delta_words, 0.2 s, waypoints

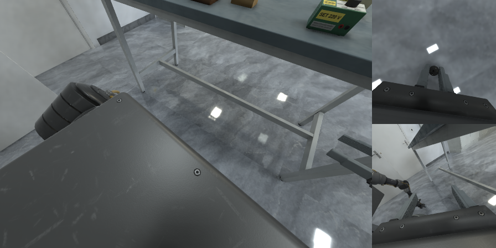R 407 312 111, -54 26 80, 84 20 51, 85. L -234 990 329, -8 94 33, 97 0 23, 23. Head 42 60. Camera 1018, 0 87 50, 100 0 0

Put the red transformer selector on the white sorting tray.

R up 19 L up 19 close 23
